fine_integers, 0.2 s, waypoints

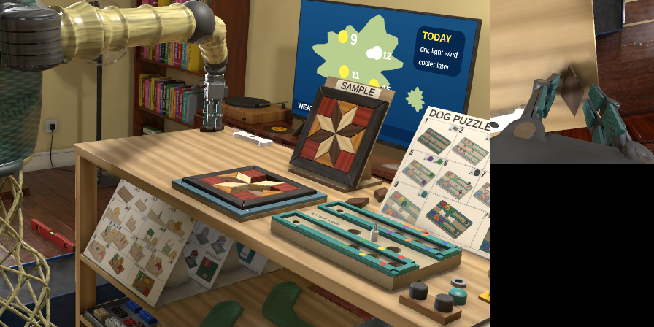R 957 89 930, 0 0 -100, 56 83 0, 54. Base. Camera -739 -1576 1486, 72 64 -28, 68 -73 7
95699,8931,92987,9261,29971,-34,5355,0,0,0

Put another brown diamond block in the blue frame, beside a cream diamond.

95738,8973,92904,9265,29965,-37,0,44,10,1
